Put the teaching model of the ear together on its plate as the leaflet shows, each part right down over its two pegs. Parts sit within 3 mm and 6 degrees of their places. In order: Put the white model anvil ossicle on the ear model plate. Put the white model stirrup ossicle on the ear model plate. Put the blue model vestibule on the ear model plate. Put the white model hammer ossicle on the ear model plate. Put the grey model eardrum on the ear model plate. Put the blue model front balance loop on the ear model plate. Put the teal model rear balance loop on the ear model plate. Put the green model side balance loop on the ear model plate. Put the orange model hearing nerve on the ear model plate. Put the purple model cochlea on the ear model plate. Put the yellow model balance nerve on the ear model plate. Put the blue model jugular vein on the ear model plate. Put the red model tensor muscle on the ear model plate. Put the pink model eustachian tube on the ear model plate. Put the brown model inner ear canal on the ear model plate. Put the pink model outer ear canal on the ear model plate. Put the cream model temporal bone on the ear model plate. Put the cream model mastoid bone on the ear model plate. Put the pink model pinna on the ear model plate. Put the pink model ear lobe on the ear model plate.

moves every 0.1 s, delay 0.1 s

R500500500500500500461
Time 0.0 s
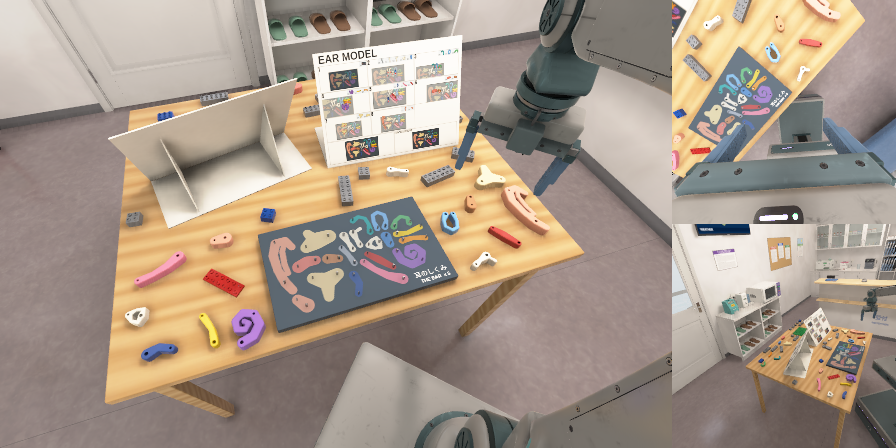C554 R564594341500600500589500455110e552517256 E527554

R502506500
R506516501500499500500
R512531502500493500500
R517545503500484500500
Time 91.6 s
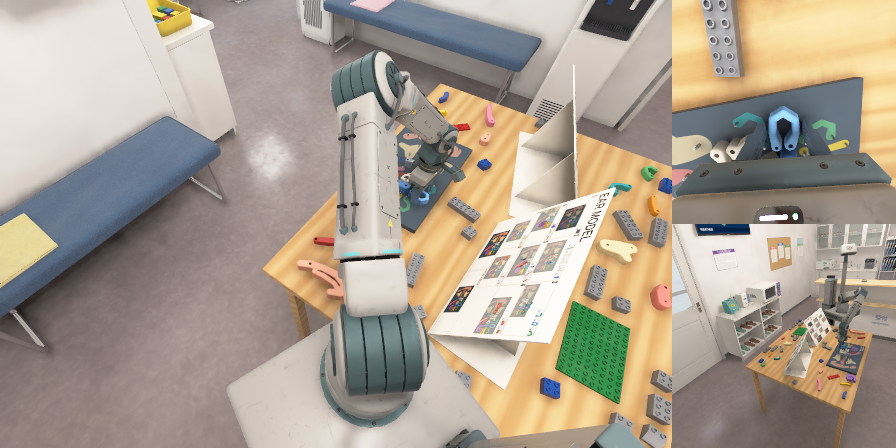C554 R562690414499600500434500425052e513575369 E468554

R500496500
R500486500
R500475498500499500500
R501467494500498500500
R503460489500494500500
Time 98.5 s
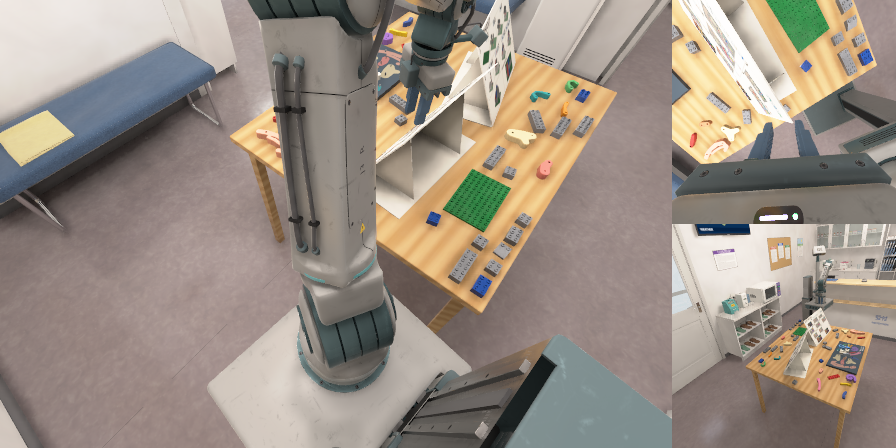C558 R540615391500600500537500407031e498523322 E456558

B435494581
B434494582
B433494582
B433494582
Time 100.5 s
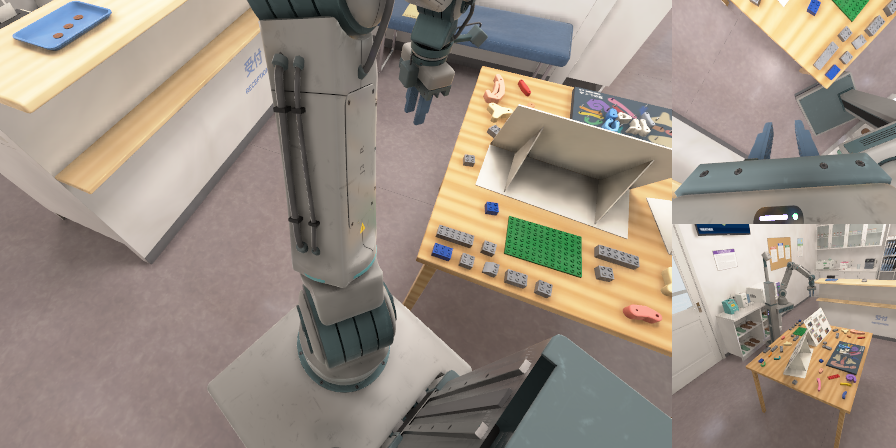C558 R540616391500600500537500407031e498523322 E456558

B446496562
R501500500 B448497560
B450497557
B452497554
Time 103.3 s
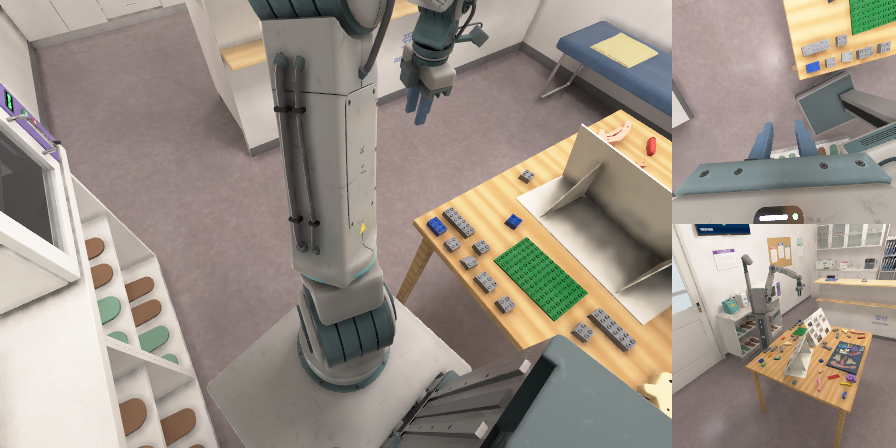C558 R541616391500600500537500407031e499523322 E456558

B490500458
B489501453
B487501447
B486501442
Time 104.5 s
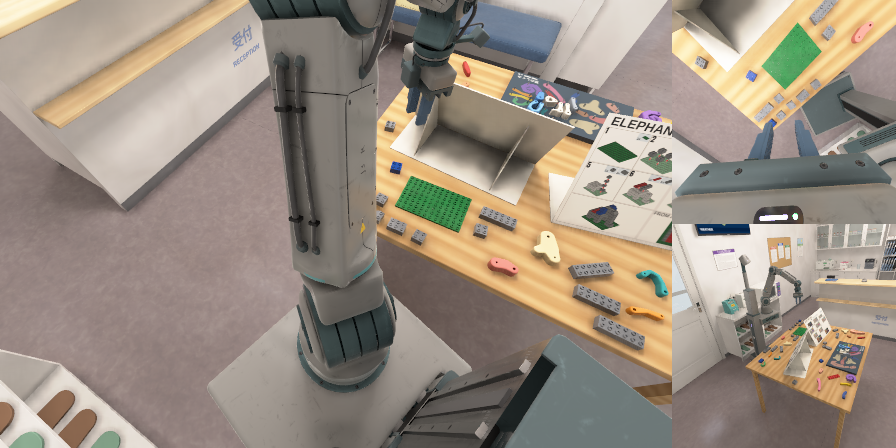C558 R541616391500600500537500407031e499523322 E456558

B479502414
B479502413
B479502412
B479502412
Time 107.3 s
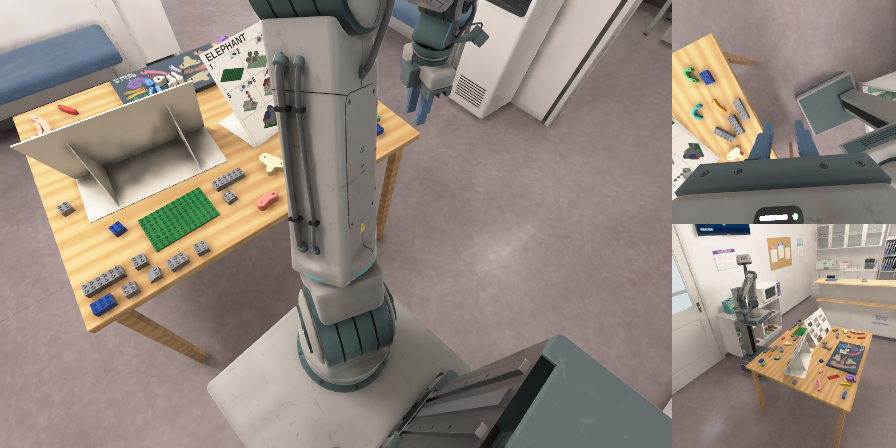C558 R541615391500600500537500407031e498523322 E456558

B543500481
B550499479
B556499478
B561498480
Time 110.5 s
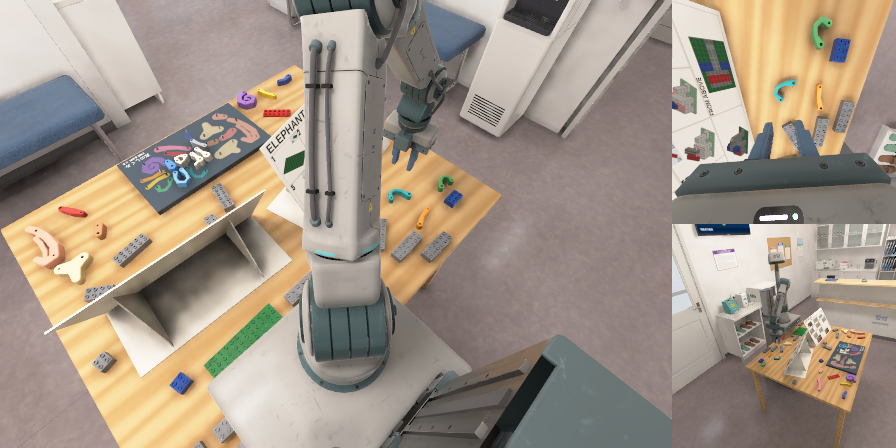C558 R541657392500600499588500452031e506536343 E456558

R500551501501474500500
R500542501500484500500
R500530501500492500500
R500520501
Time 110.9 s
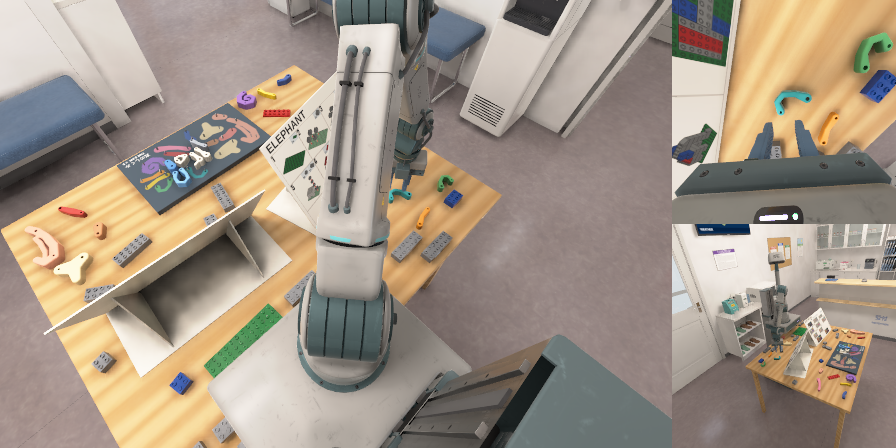C558 R541680393500600500599500489031e515547355 E456558

R500510500
hold
hold
hold
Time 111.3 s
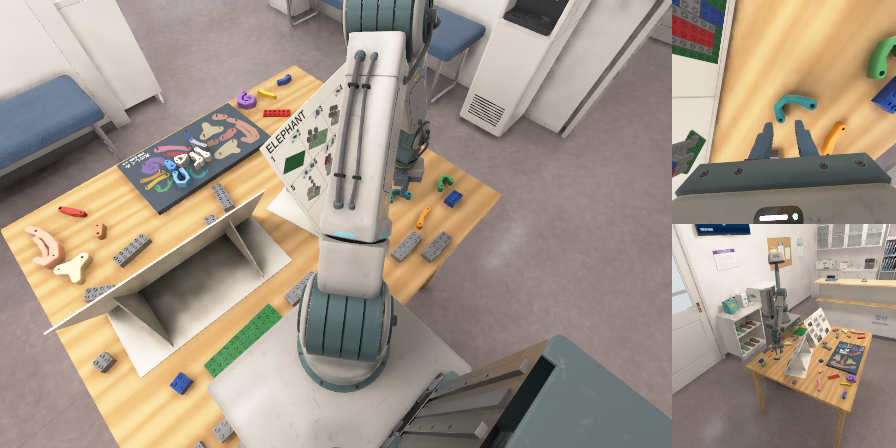C558 R541685393500600500600500491031e517551357 E456558

R497505502
R495511503
R496516503500499500500
R498517502
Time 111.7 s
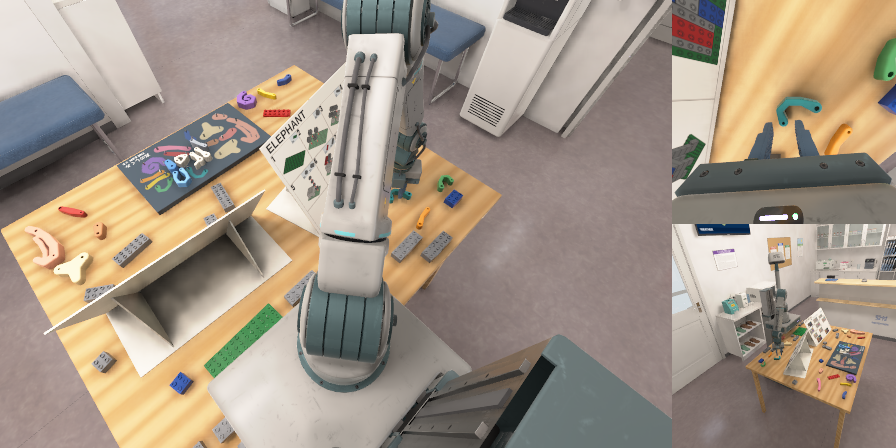C558 R540689394500600500600500491031e517552359 E456558

R500514500
R500509500500500500477
hold
R499501500
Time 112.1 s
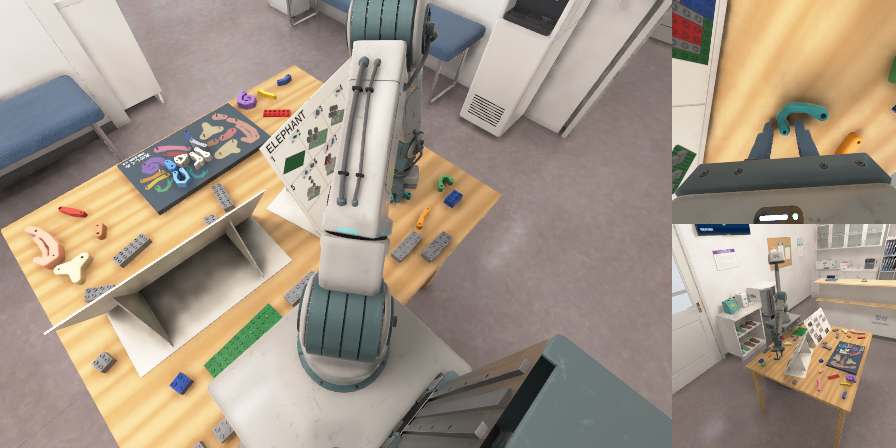C558 R539694394500600500600500492017e518556362 E456558

hold
R500498500
R500488500
R500475500
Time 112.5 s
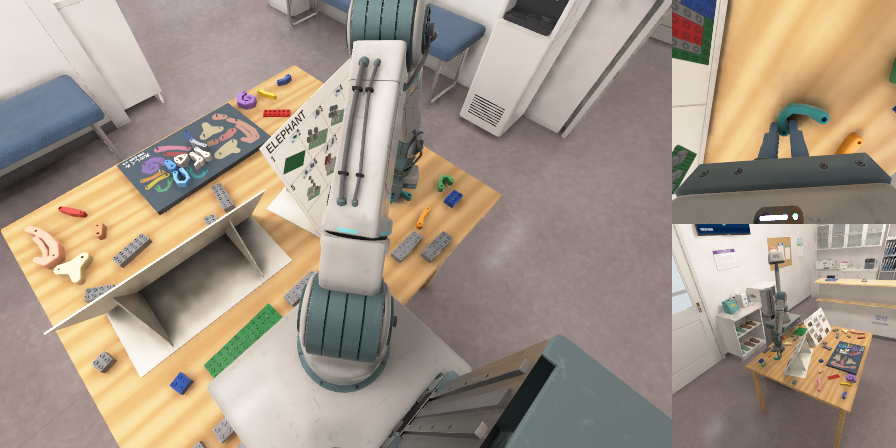C558 R539693394500600500600500492014e518557361 E456558

R497464500
R493457501
R482452504
R470449506
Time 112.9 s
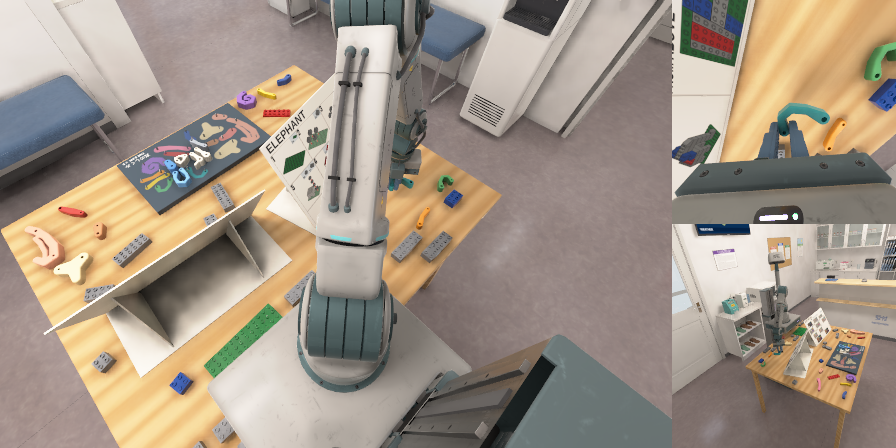C558 R537677395500600500600500492014e513547354 E456558

R461450507
R457453508
R456455509500500500500
R455455509
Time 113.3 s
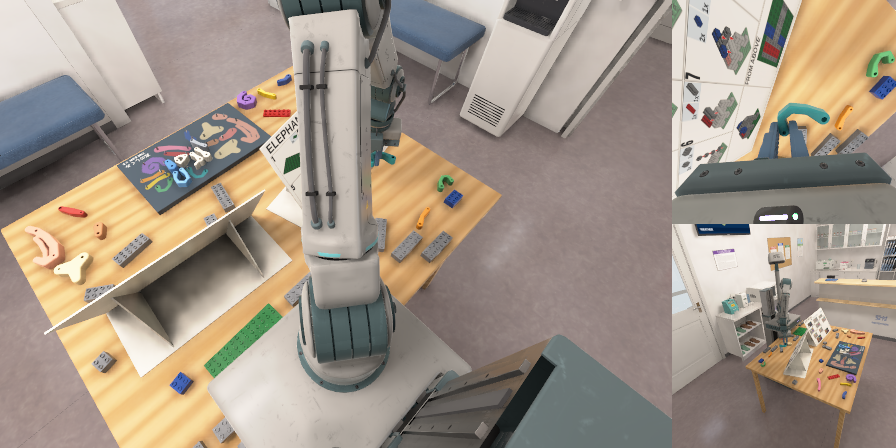C558 R520656397500600500600500492014e500535342 E456558

R455455508
R456455509500499500500
R455455509500494500500
R454457509500487500500
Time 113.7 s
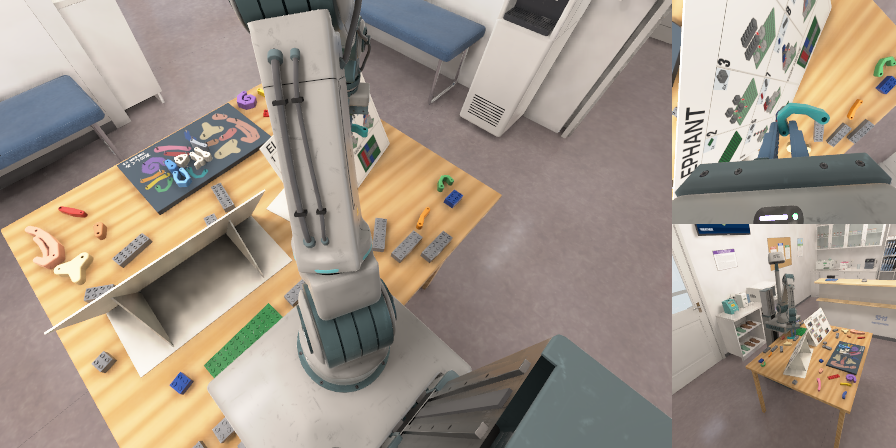C558 R500636401500600500600500493014e492528330 E456558

R451462509500476500500
R447470510500467500500
R445483511499461500500
R444496511499458500500
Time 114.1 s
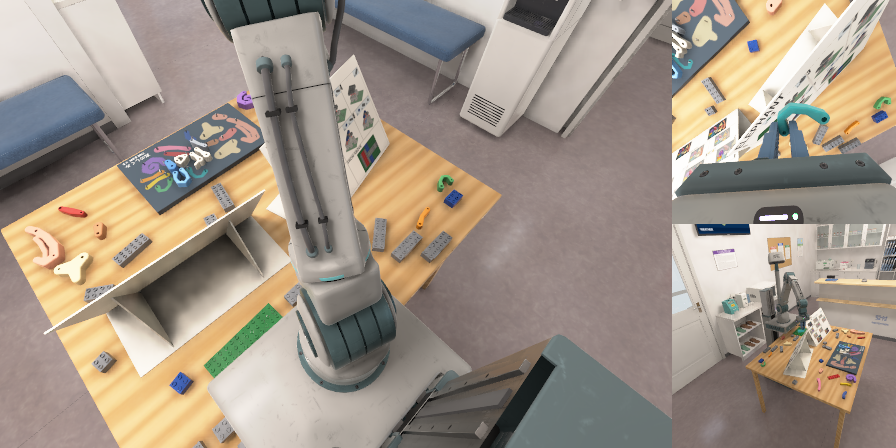C558 R478620404501600500595499533014e488526325 E456558

R445510510500457501500
R447521509500457501500
R451530509500457501500e480519521
R454536509500457500500e480521523
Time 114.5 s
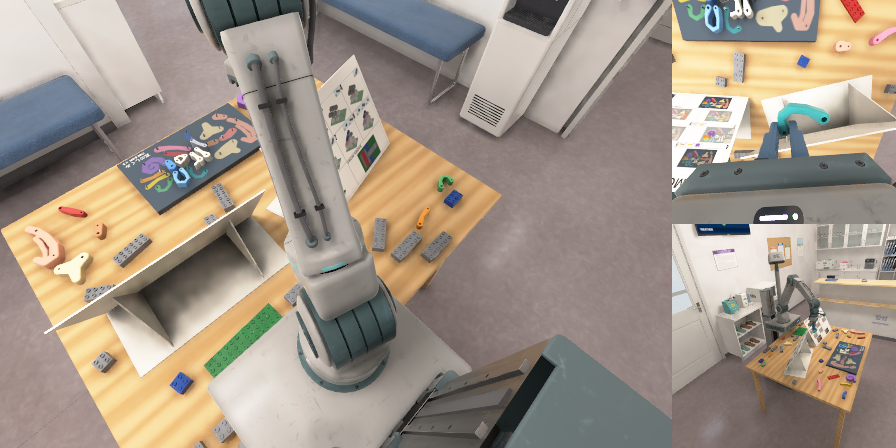C558 R455626408500600500556500583014e482531331 E456558

R456538508501457500500e483523524
R458539507501457501500e484526524
R458539507500457501500e484529525
R457539508500457500500
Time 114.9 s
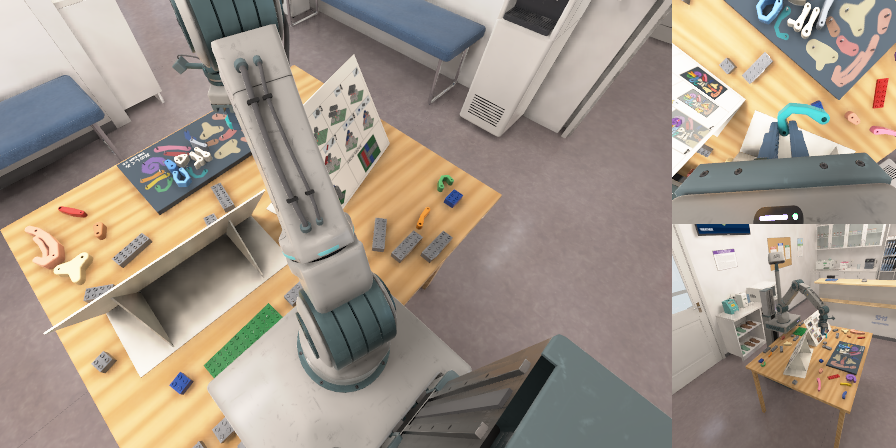C558 R436643411500600500494500600014e473541342 E456558

R458539508500457500500
R457540507500457501500
R456541507500460501500
R456542508500465500500
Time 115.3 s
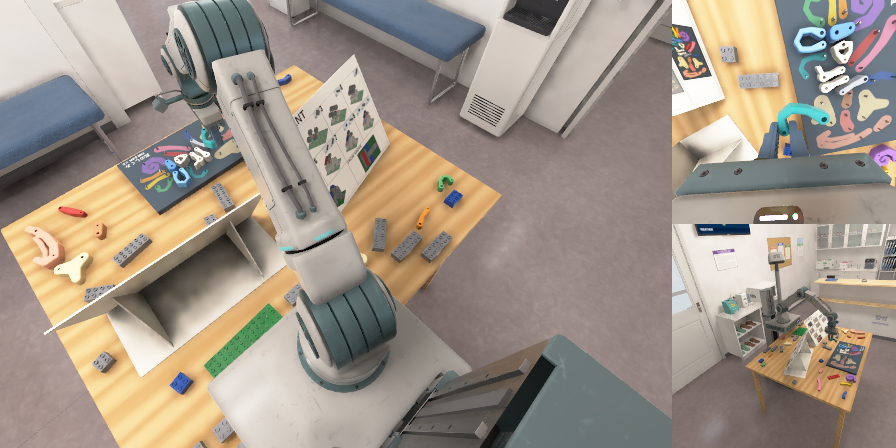C558 R417660414500600500435500576014e466557353 E456558

R461541507501475500500
R468537505501485501500
R481529503501493501500
R490521502
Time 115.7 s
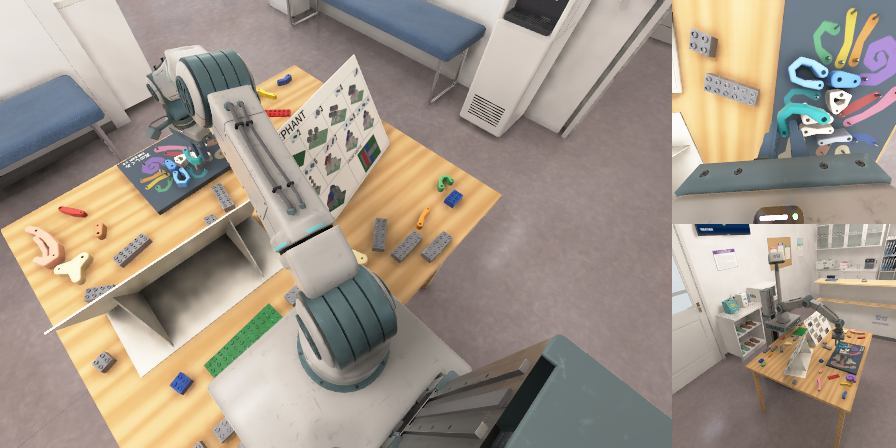C558 R402677417500600500414500551014e456577359 E456558

R497511501500500500500
hold
hold
hold
hold
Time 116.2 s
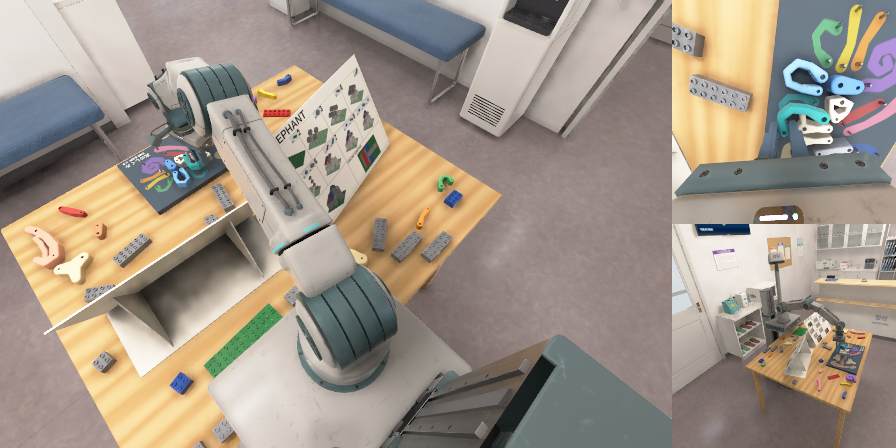C558 R400681417500600500413500550014e454583360 E456558

R498500497500495501500
R496501495501491501500
R497504497
R499507499500498500500
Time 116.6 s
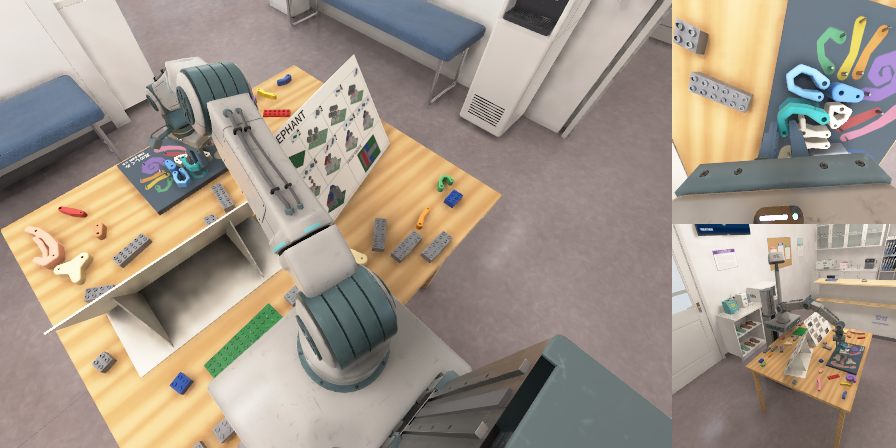C558 R399681416499600501410499543014e454582360 E456558

R501509500
R501509500
R500509500
R500509501
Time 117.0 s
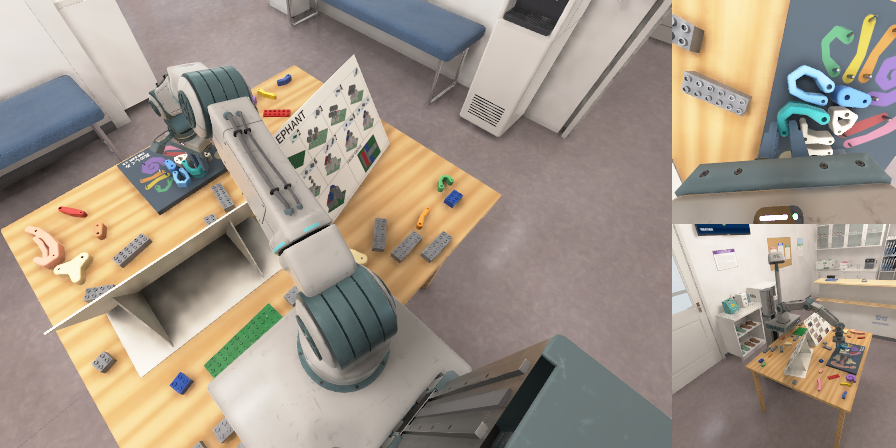C558 R399685416499600500410499543014e454584360 E456558

R500509500
R500508500
R500504500
R500501500
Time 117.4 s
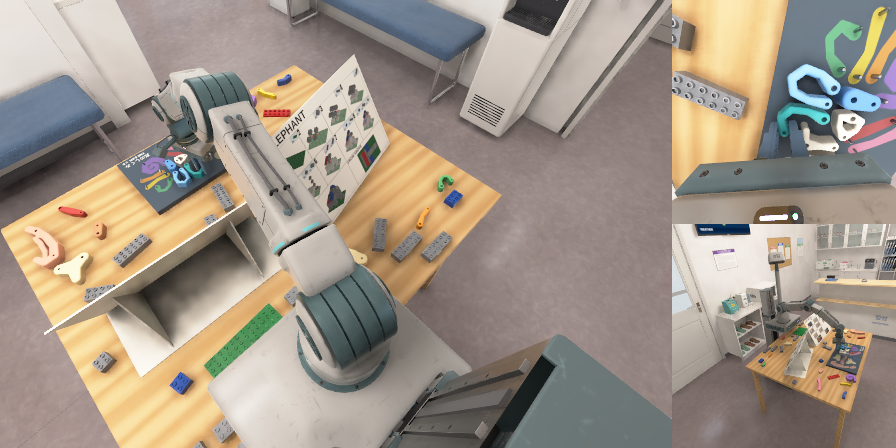C558 R399689416499600501410499543014e453587361 E456558

hold
hold
R500501500500500500511
hold
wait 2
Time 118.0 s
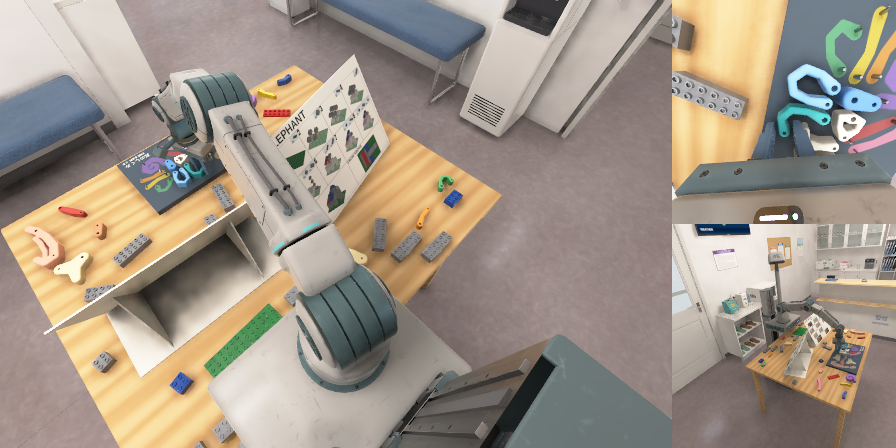C558 R399689416499600501410499543025e453587361 E456558

R500494500
R500483500
R504472500
R510465500500501500500
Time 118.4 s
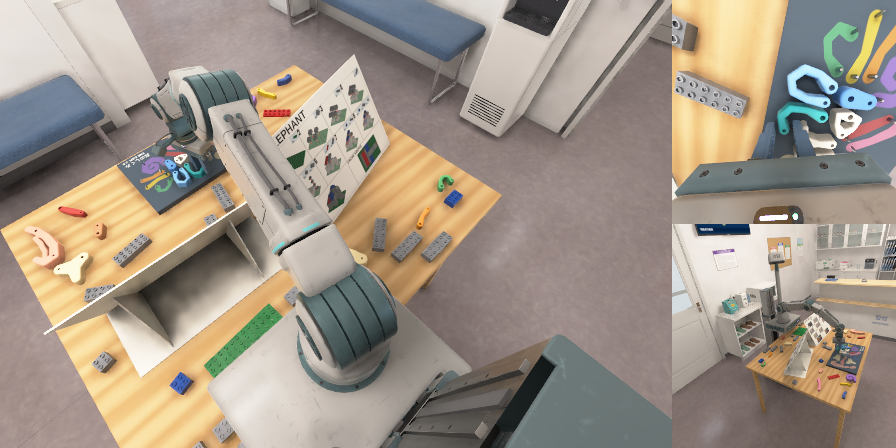C558 R399686416499600501410499543025e454585360 E456558

R522460502500504500531
R535457502500508500500
R545456502500512499500
R548457502501517499500
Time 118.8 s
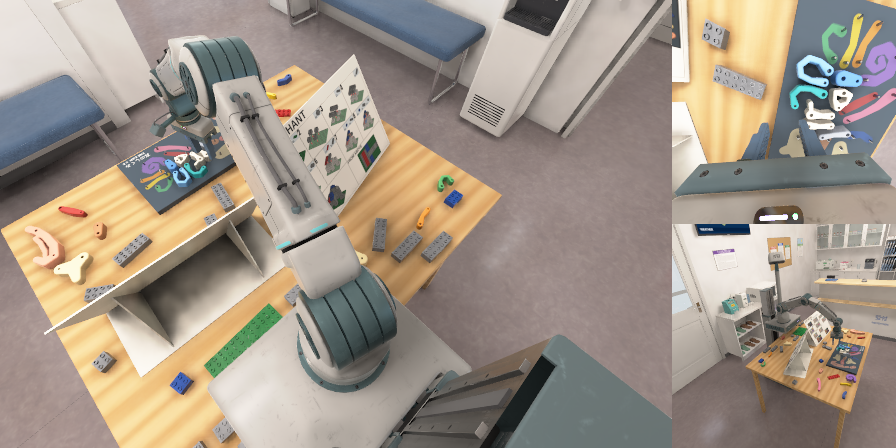C558 R408669416499600501412499548056e461569358 E456558

R548458502501522499500
R549458503501526499500
R549458503501529498500
R548459502500531498500
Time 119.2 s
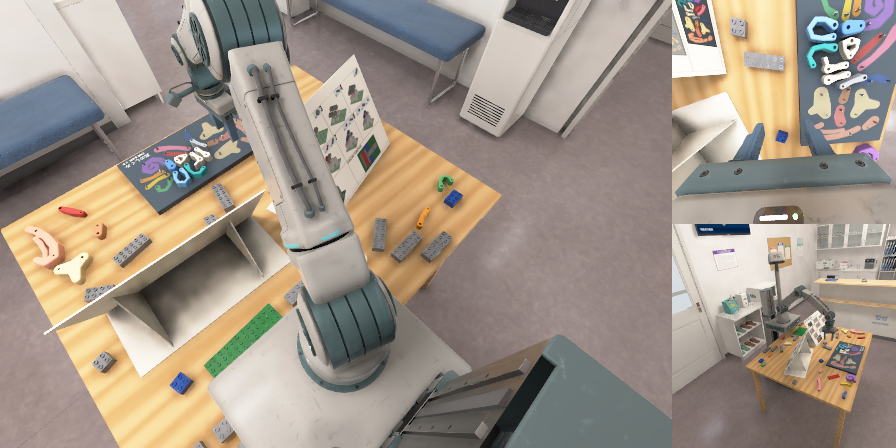C558 R429651418501600503431498573056e473551352 E456558

R548459502500532498500
R549459502500532498500
R551462501500532497500
R554467501500532497500
